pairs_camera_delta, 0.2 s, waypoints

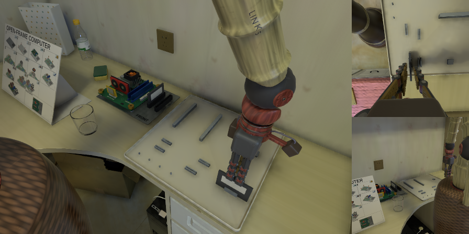R 163 147 566, 0 73 68, 59 -55 59, 19. Base. Camera 1379, 0 -73 -68

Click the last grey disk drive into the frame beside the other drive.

position x=+1 y=+18 z=+18 | base forward=+0 left=-1 turn_left=+0.0
